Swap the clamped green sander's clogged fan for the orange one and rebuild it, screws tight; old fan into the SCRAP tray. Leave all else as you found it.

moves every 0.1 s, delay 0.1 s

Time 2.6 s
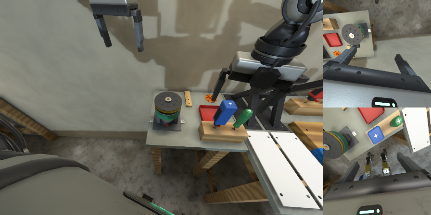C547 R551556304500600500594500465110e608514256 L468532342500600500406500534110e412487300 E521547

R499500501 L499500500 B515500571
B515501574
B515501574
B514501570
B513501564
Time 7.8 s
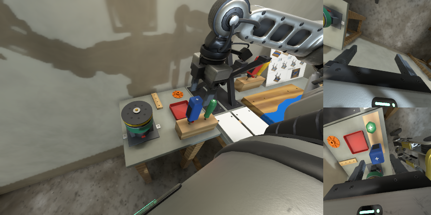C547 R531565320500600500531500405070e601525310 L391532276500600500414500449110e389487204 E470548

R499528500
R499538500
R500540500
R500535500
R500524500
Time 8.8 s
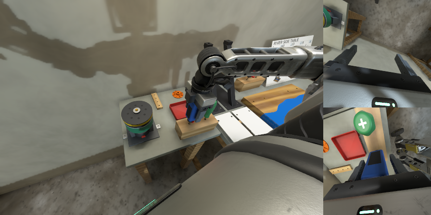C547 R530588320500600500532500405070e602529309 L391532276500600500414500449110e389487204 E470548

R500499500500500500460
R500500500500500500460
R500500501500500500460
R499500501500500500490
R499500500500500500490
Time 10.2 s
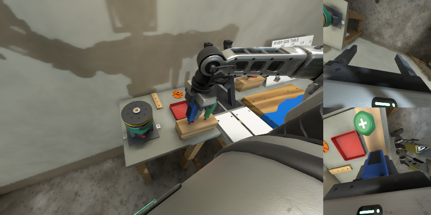C547 R530588320500600499532499405042e601529309 L391531275500600501415501448110e389487204 E470548

L496495496503495500500
L495494494504494501500
L494492492505493501500
L493491491506491500500
L491490490507490500500
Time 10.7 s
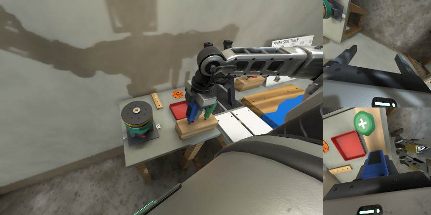C547 R530588320500600499532499405042e601529309 L389528272499600508421504439110e388488198 E470548

L491490489508489500500
L491490488509489500500
L490490486509489499500
L489492484510489499500
L488494483510490499500
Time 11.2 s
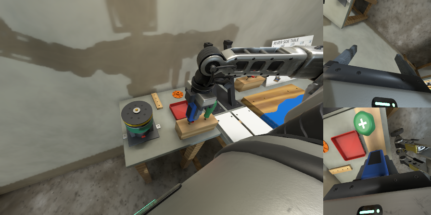C547 R530588320500600499532499405042e601529309 L383522265496597524436516425110e387494186 E470548

L487497483509493499500
L486502483509496499500
L486507483508500500500
L486514483506505501500e498533481
L487522485504511503500e499535483
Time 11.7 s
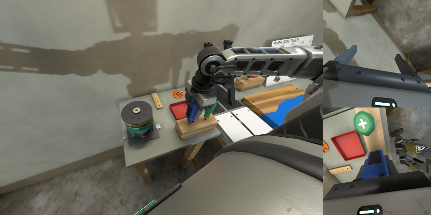C547 R530588320500600499532499405042e602529309 L376523255494591541441530425110e385509173 E470548

L490528489503517505500e498540489
L493533494502522506500
L498536498501526506500
L503536503501528507500e498538506
L507535507501530508500e498538510
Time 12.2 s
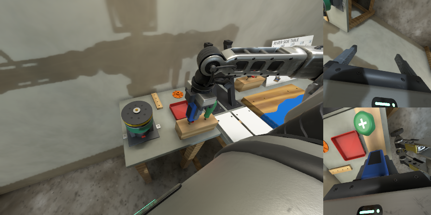C547 R530588320500600499532499405042e602529309 L373541251503589546415526455110e384530168 E470548

L512533513503533509500e499535514
L517534517504535509500e500534517
L521531522505536510500e500534521
L525527529508538512500e500531527
L530521539511540514500e500528532
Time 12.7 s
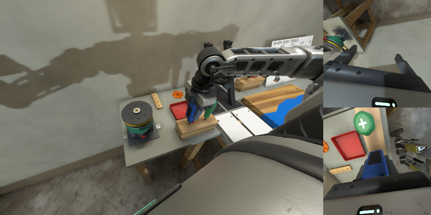C547 R530588320500600499532499405042e602529309 L381559261517587546402509519110e384550176 E470548

L532514548515538516500
L531505556519531518500e499515536
L526495561522522517500e497504531
L519485563525513516500e496497526
L512477561527505513500e495490518
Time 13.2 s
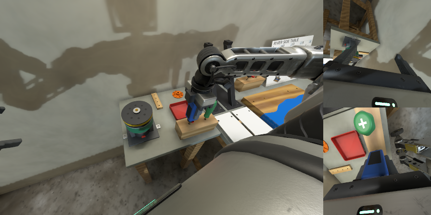C547 R530588320500600499532499405042e601529309 L397562291520577561432466565110e383560195 E470548

L508471554527501510500e495487513
L505467546527500508500e495486508
L506466539526501507500e494484505
L508465532526502506500e495485504
L511464526526503505500e496486504
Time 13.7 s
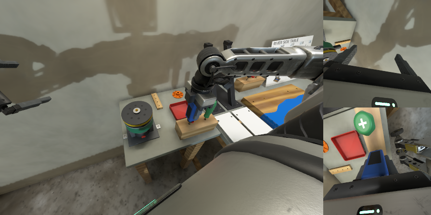C547 R530588320500600499532499405042e601529309 L402546317512542590446427541110e380554204 E470548

L514464519525506506500e496485502
L517466513523508506500e496484502
L521470507522510506500e496485500
L524474502521511506500e497486501
L526477496520513507500e498486502
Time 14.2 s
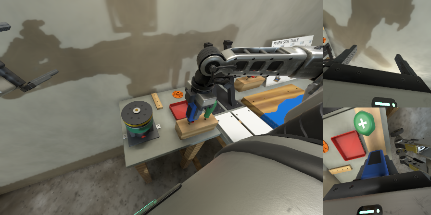C547 R530588320500600499532499405042e601529309 L412527326524501597460409511110e378545206 E470548

L528481491518514507500
L528486487516515506500e498485500
L528492484514516506500e498486499
L527498482512517507500e499489501
L526506481510517507500e499488502
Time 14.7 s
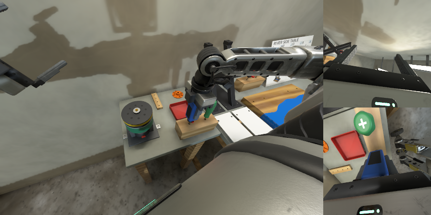C547 R530588320500600499532499405042e601529309 L428520320551478583473404491110e376538206 E470548

L523514480508516506500e499489501
L519522481506515506500e500494503
L515529483504514507500e500496504
L511536486501512506500e500497505
L508541489499509506500e500498505
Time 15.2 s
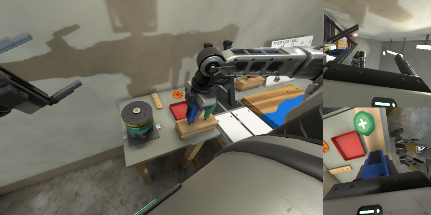C547 R530588320500600499532499405042e601529309 L438532310575477562482403486110e376534207 E470548

L505543491498507506500e501501508
L503544493497506506500e501502508
L502544493496505505500e501503508
L502542493496504505500e501503507
L501539493497503505500e501503506
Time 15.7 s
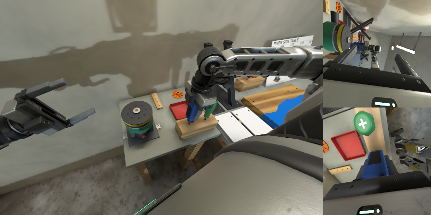C547 R530588320500600499532499405042e601529309 L441555305584488554490401493110e376534211 E470548

L501535493497503505500e501502506
L500531493497503504500e501503505
L500526493497502503500e501502505
L501522494498502503500
L500516496498501503500
